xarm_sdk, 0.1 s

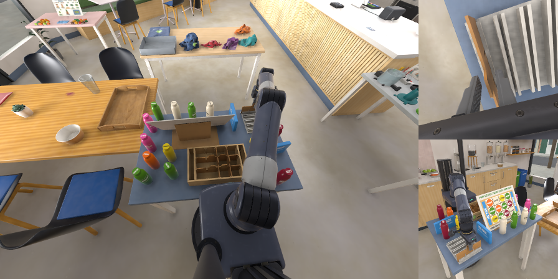R 696 -247 918, 0 0 -100, -100 -2 0, 24. Base. Head -6 57. Camera 12 145 1602, 54 -6 -84, -11 -99 0
arm.set_servo_cartesian([695.8, -246.6, 918.1, 179.9, 0.2, -88.7])
arm.set_gripper_position(188)
base.move(0.0, 0.0, 0.0)
head.move(-6.2, 57.2)

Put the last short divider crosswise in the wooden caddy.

arm.set_servo_cartesian([695.9, -246.6, 918.4, 179.9, 0.2, -88.6])
arm.set_gripper_position(2)
base.move(0.1, -0.1, 0.0)
